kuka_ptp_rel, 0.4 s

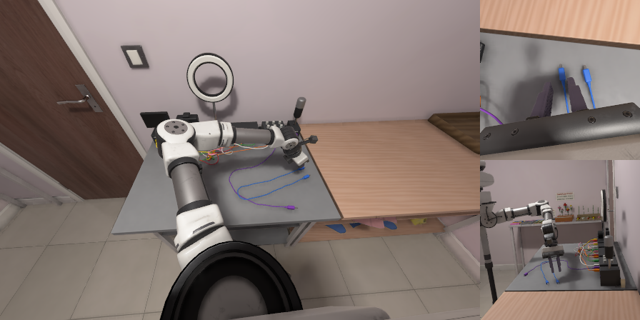R joints -26 97 103 108 96 44 -15, 707 -324 859, 18 -50 -85, -94 -34 0, 26. Torso joints 621. Base. Camera 249 -7 1411, 67 -6 -74, -9 -100 0

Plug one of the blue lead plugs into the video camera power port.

PTP_REL {A1 0.45, A2 -0.85, A3 0.54, A4 -0.74, A5 -0.27, A6 -0.44, A7 2.25}
